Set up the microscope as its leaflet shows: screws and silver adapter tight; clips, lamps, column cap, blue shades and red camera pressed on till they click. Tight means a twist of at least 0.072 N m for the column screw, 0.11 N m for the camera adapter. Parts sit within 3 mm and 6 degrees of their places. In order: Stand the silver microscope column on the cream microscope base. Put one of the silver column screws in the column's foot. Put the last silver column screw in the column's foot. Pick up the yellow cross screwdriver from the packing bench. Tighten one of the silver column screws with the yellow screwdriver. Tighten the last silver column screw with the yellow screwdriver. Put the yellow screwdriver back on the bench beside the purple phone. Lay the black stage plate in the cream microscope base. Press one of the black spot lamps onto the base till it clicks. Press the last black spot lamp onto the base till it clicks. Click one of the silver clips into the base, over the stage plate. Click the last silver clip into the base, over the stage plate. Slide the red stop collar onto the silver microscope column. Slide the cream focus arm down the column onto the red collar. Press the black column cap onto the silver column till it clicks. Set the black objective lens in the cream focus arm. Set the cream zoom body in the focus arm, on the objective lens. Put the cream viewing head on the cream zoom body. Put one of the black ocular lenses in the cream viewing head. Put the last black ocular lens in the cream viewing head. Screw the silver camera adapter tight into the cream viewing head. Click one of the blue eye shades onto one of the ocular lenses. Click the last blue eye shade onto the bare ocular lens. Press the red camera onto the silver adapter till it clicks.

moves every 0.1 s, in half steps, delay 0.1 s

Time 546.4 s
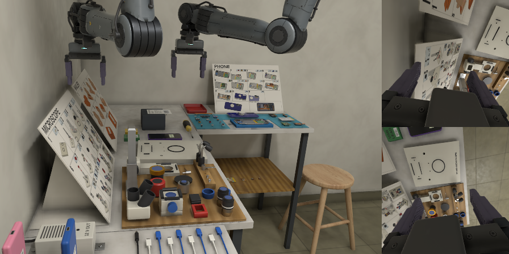C518 R499552558500600500599500516094e566509498 L415557530500600500599500516094e466512456

hold
R514502499503500500500 L513500494500498500500
R536504497507500502500 L536502484500494500500
R565506494510500502500 L560506469500490500500
R585508493511500501500 L574506458500486500500
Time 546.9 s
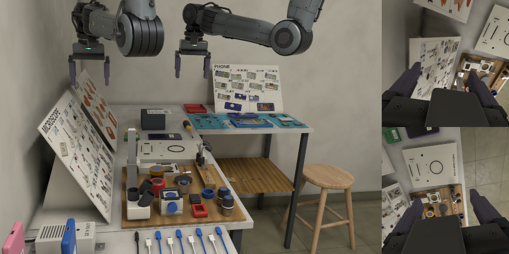C518 R504553558499600503599501516094e569510497 L420557528500600500598500519094e468512453

R592508492513500500500 L580506450500482500500
R596510491511500501500 L583508443500480500500
R599510492508500501500 L578508434500478500500
R598510490 L570508428499476498500
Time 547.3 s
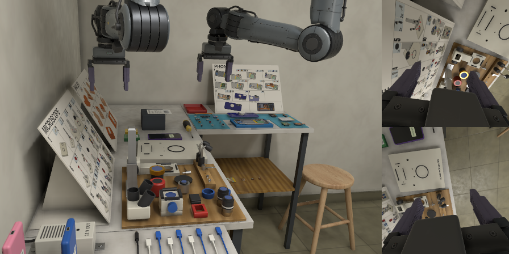C518 R527555556498599513599500516094e590512484 L440559514499600500594501535094e472505429

R598508490503500500500 L556508423500474497500
R599508489 L541508418502472499500
R600510486499500498500 L528508423500476500500
R596510489496500498500 L510506440500482500500
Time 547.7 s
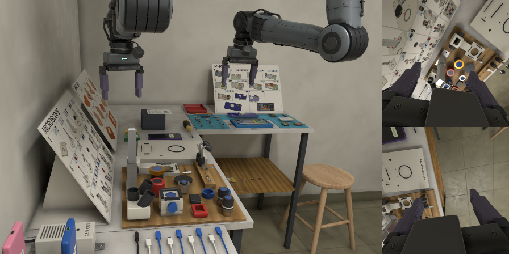C518 R549557554497599513599500516094e594510468 L450561497500600500585500553094e474493411

R596508491493500498500 L501504466500488500500
R599508489492500499500 L500502484
R597510486490500498500
R593510484487500497500
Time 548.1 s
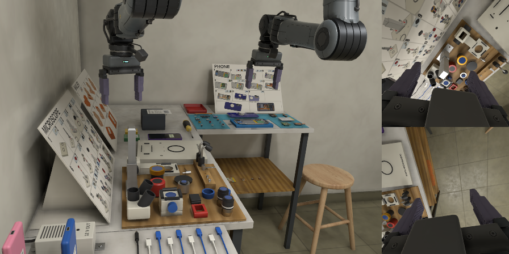C518 R571559551498600507599501517094e584509458 L450561492500600500582500557094e478489408

R579506490489502496500
R559506493490502498500
R536504497493500498500
hold
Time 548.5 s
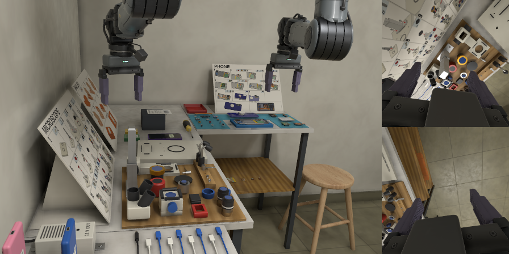C518 R585560550499600500599501516094e579509459 L450561492500600500582500557094e478489408

hold
hold
R500500500 B501498502
B503493509
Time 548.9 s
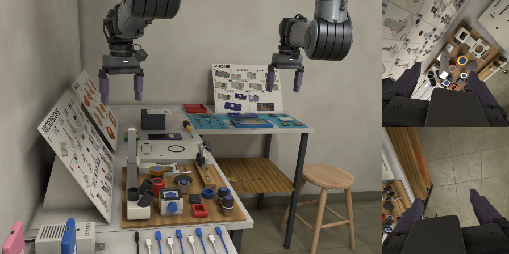C518 R585560550500600500599500516094e580509460 L450561492500600500582500557094e478490408

L501500502 B507486518
B511478528
B515471536
B518465544
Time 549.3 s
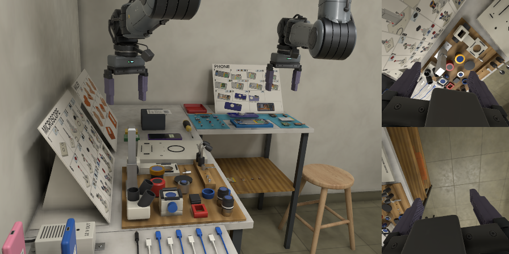C518 R586560560500600500597500524094e588509470 L456561492500600500577500563094e491490411

B521460552
B524455559
B527450564
B529446569
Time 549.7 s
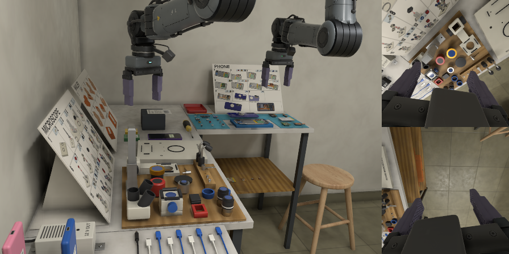C518 R585560584500600500591500541094e603509495 L469561494500600500565500576094e518490420

B531443573
B533441577
B534440579
B534439580
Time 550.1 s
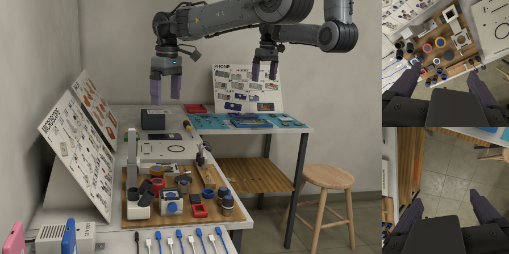C518 R578560614500600500579500561094e616509532 L486561500500600500546500589094e550490439

B534439580
B534440579
B533441577
B531443574
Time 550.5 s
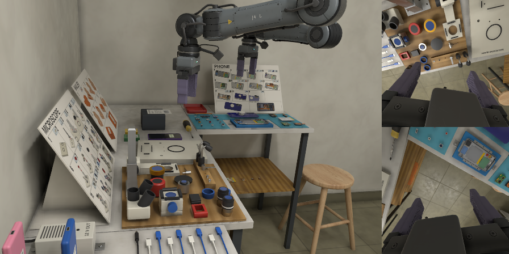C518 R563560643500600500563500578094e619509572 L501561511500600500523500597094e578490466

B529446570
B527450564
B524455558
B521460552
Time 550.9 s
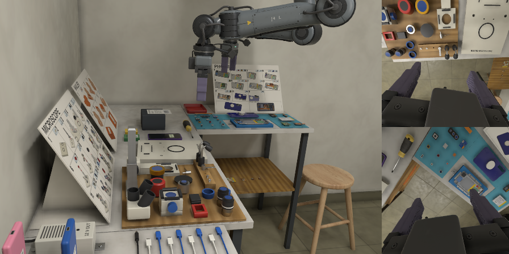C518 R546560664500600500546500589094e615509606 L511561522500600500503500600094e596490493

B518465545
B515471537
B511478528
B507485519
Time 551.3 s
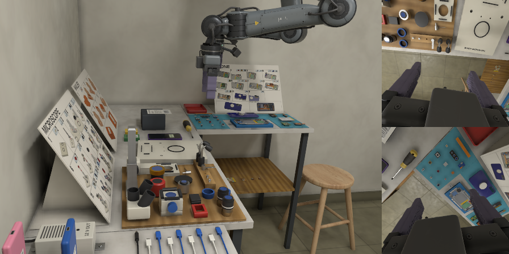C518 R534560674500600500536500593094e610509621 L516561528500600500492500600094e602490508

B503492510
hold
hold
hold
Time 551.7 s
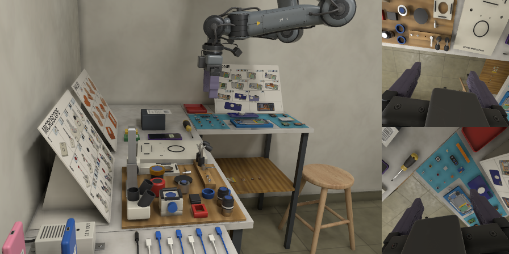C518 R532560675500600500533500594094e608509627 L517561529500600500490500599094e604490513

hold
hold
hold
R500502500
R500510500e500510500 L500510500e500510500
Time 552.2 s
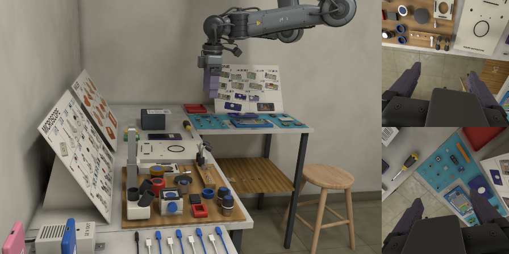C518 R532560675500600500533500594094e608509627 L517561530500600500490500599094e604490513

R500524500e500526500 L500526500e500526500
R500534500e500536500 L500534500e500536500
R500530500e500532500 L500530500e500532500
R500516500e500518500 L500516500e500518500
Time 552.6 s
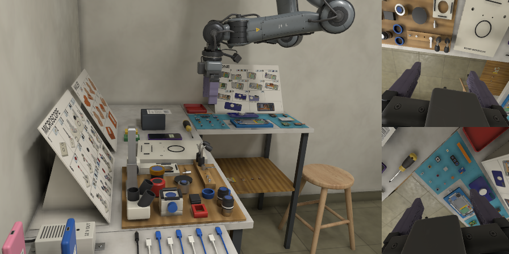C518 R532566675500600500533500594094e608515627 L517568530500600500490500599094e604496513

hold
hold
hold
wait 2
L497502497
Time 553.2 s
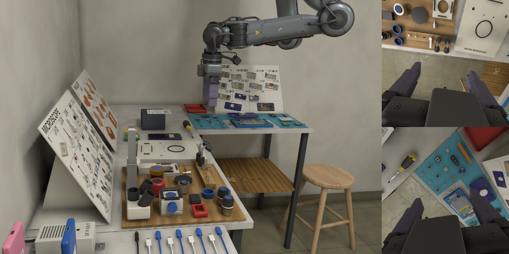C518 R532567675500600500533500594094e608516627 L517568530500600500490500599094e604497513

L488506492498502501500
L472512484495502504500
L454518473492504506500e469524487
L439524460491506508500e458532493
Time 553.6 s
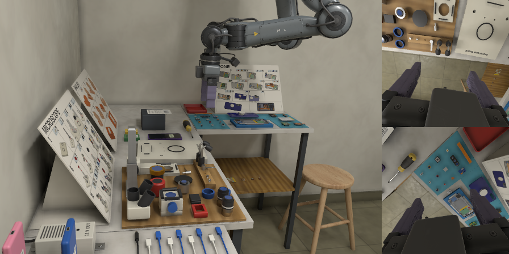C518 R532567675500600500533500594094e608516627 L513570527498600497491502600094e600500512

L426526450489506509500e447538495
L414526441489504509500e436540491
L407524434489502509500e427540490
L402520430492500509500e418540492
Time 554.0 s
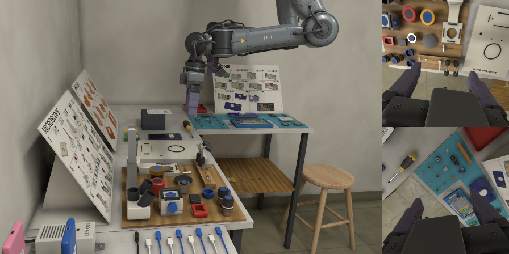C518 R532567675500600500533500594094e608516627 L496576515492599489494510599094e587508510

L404512426495498509500e413536491
L407504424499496508500e411530492
L415500430503494507500e410526494
L422494439505494506500e412520494
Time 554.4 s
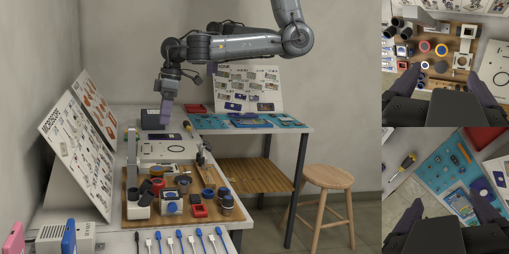C518 R532567675500600500533500594094e608516627 L475578498486598487491512599094e567515508

L434490448507494505500e419514496
L446488456509494505500e428508497
L457488466511494504500e438504496
L467488475511494504500e449500498
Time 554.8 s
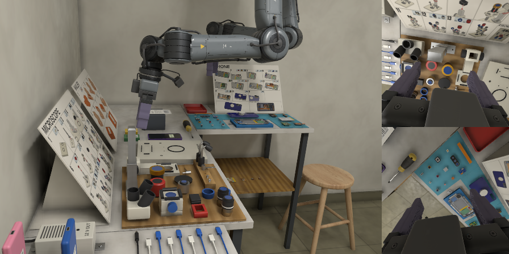C518 R532567675500600500533500594094e608516627 L462576487482598492486506599094e551518507

L477490485508496504500e462500498
L485494491504498502500e476500499
Le487500500
hold
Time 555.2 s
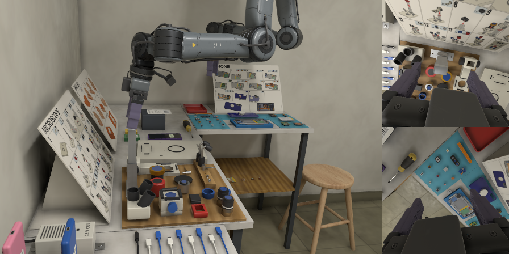C518 R532567675500600500533500594094e608516627 L457574484480598496484500599094e545518507

L502500499500500500500
hold
L500500500500500500460
L499506498500500500460
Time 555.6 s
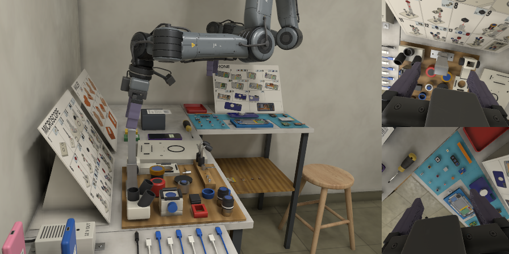C518 R532567675500600500533500594094e608516627 L457574484480598496484500599094e545518507

L495516494500500500460
L496520488
L497520490500498503500
L497514493500498503469
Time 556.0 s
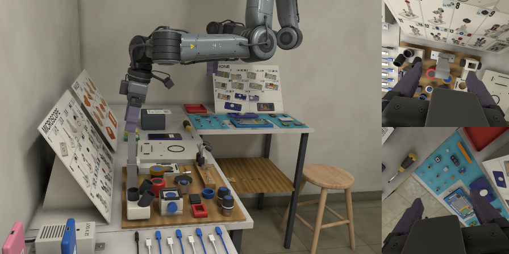C518 R532567675500600500533500594094e608516627 L456578483480598496483500599074e547517502

hold
hold
hold
hold
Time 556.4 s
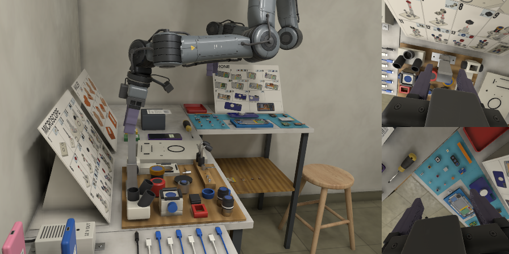C518 R532567675500600500533500594094e608516627 L456579482480598496483500598050e547516501

L498520501500502500500
L498540501
L502550499
L502552499
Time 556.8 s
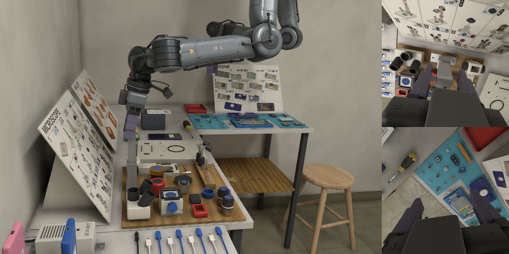C518 R532567675500600500533500594094e608516627 L456586482480598496484500599050e549515497

L502548499
L502538499
L500522500
hold
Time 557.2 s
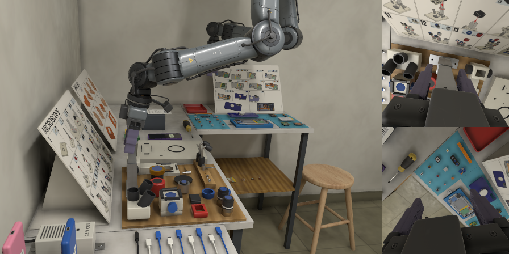C518 R532567675500600500533500594094e608516627 L456594482480598496483500599050e549514494

hold
L500500500500500500460
L500500500500500500460
L500500500500500500460
L500500500500500500460
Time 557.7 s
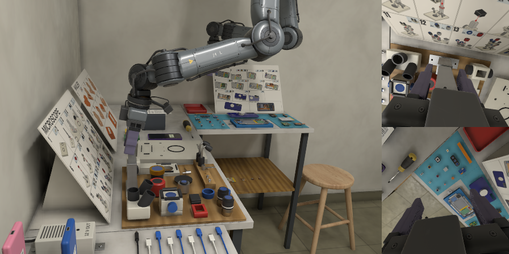C518 R532567675500600500533500594094e608516627 L456595482480598496484500599048e549514494

L500500500500500500466
hold
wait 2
L500476500
L500450503
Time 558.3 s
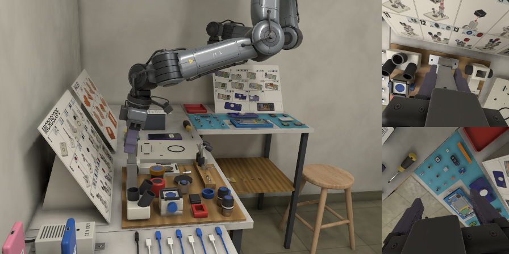C518 R532567675500600500533500594094e608516627 L456595482480598496484500599034e549514494

L497428505
L496416511
L500426531
L503444557501502502500
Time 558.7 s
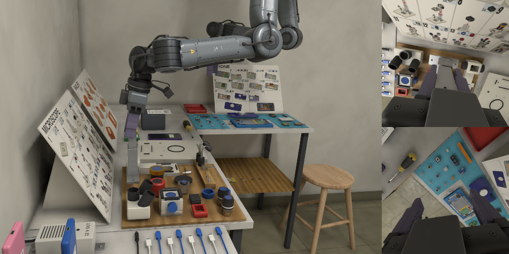C518 R532567675500600500533500594094e608516627 L456579484480598496483500599034e547517504

L504466581
L503482596500502500500
L504494603500504500500
L505500601
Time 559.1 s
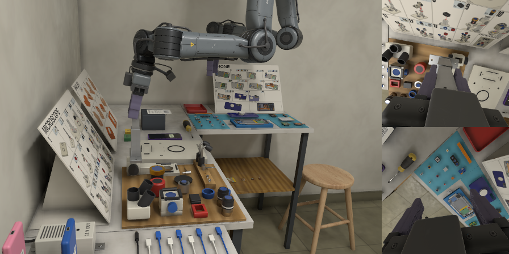C518 R532567675500600500533500594094e608516627 L457573503480598497485500599034e550519514

L505506601500502500500
L504514600500504500500
L503520598
L504526597
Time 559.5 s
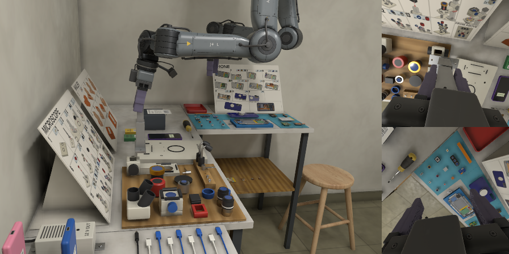C518 R532567675500600500533500594094e608516627 L458576525480598497487500599034e552518508

L504532597501504502500
L505534594
L505534589500502500500
L505532586502502499500
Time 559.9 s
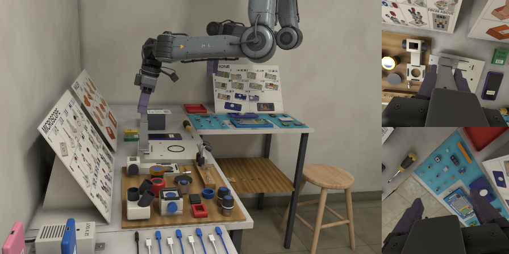C518 R532567675500600500533500594094e608516627 L459583546479598497489500599034e544516502

L503524570
L501516548500502500500
L499508524
hold
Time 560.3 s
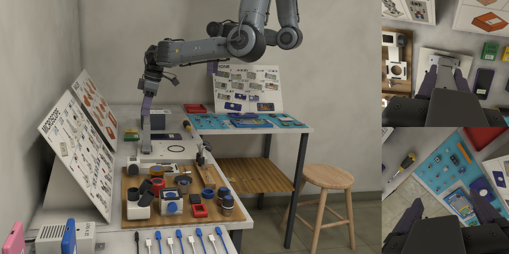C518 R532567675500600500533500594094e608516627 L459589558479598498490500600034e538517504

L500496500
hold
hold
hold
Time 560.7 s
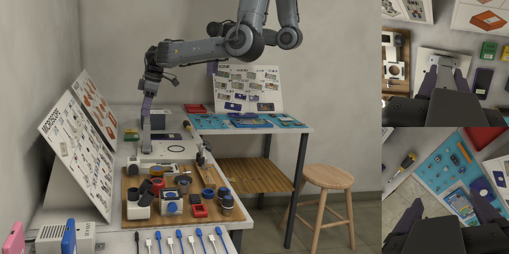C518 R532567675500600500533500594094e608516627 L459589559479598498491500600034e538517504

L498504501e492496496
L498510501
L497510500
L501508502
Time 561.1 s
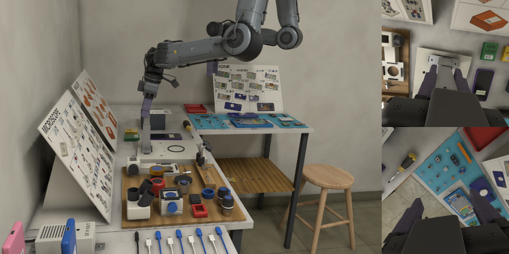C518 R532567675500600500533500594094e608516627 L459591559480598498490500600034e536516504

hold
L500500500
hold
hold
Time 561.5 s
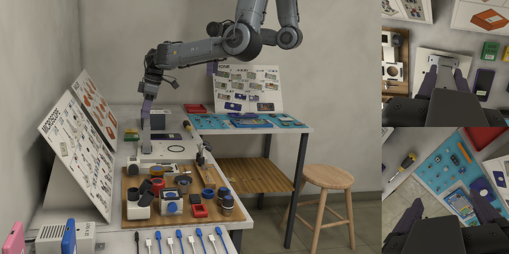C518 R532567675500600500533500594094e608516627 L459592560479598498490500600034e536516504

L500498500
hold
hold
hold
L500500500500500500510
L500500500500500500508
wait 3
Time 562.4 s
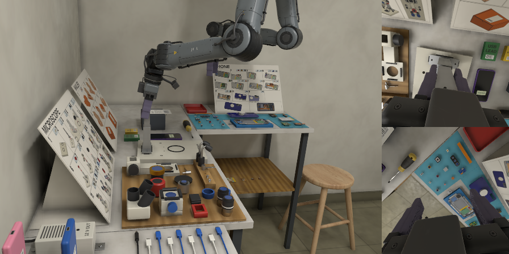C518 R532567675500600500533500594094e608516627 L459592560479598498491500600038e536516504

hold
L500500500
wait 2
L511480501
L523458502
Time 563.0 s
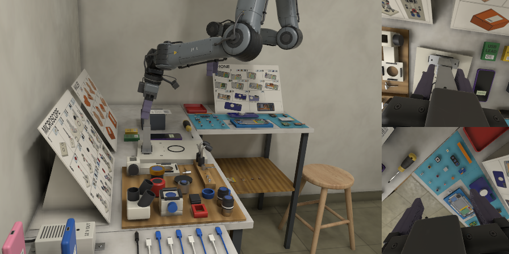C518 R532567675500600500533500594094e608516627 L460590560479598498491500600042e537516504

L533448502
L533448499
L531468490
L528494477500498503500
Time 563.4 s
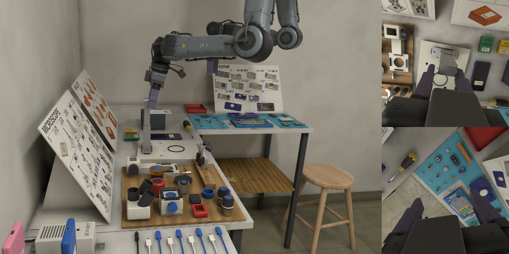C518 R532567675500600500533500594094e608516627 L467580559479598498491500600042e546517503

L535516454498498507500
L545532438498498510500
L553542429499498511500
L555544425499498511471
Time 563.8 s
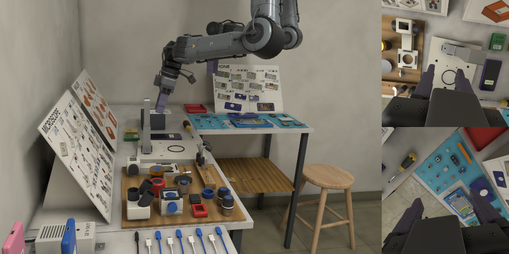C518 R532567675500600500533500594094e608516627 L476586547473596496489501599042e547508483

L555544425499498511500
L556544426500498513500
L556542423500498513500
L557542421499498511500
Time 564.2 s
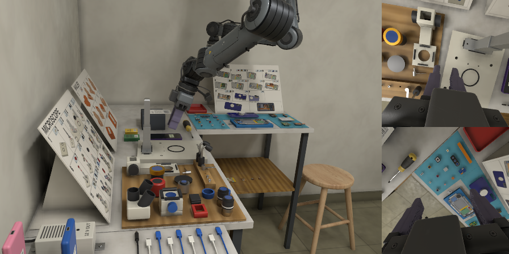C518 R532567675500600500533500594094e608516627 L489595531464593495487500599013e545496466

L556544423499498511500
L556544426497498513500
L557542425497498513500
L556542423500498513500e524490491
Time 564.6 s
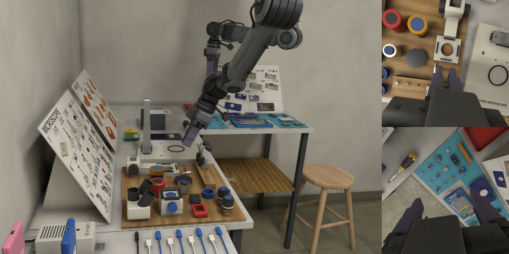C518 R532567675500600500533500594094e608516627 L502605514456590493485500599013e550491462

L553542426499498511500e524496498
L550538431499498511500e528502503
L543532445498498510500e526504507
L531522459498498507500
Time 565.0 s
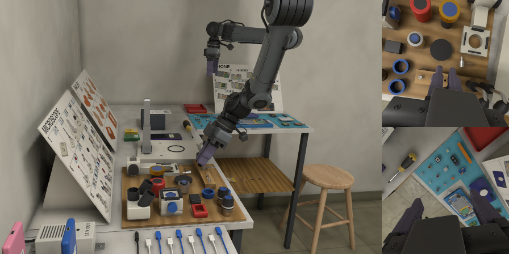C518 R532567675500600500533500594094e608516627 L512613499449586492484500599013e555491462

L515512480
L505504493
hold
hold
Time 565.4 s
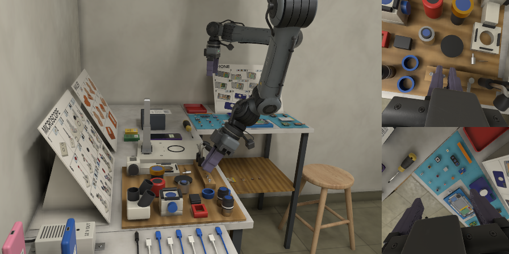C518 R532567675500600500533500594094e608516627 L515615497448585491484500599013e556491462

hold
L500512500
L500522500
L500524503
L500522500
